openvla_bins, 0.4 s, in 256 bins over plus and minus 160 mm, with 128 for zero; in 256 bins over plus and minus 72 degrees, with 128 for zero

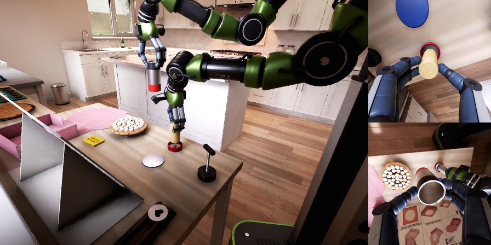R -116 -220 723, 16 94 29, 78 6 -62, 43, tips 0 -30 145, 12 30 146, -12 30 146. L -34 13 724, 0 92 40, -39 -37 85, 28, tips 0 23 145, 12 -23 146, -12 -22 146. Base. Camera 417, 3 -91 -42

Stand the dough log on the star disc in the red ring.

128 128 128 128 128 128 56 128 128 128 128 128 128 128 128 128 128 142 134 128 128 128 28 128 128 128 128 128 128 128 128 128 128 128 128
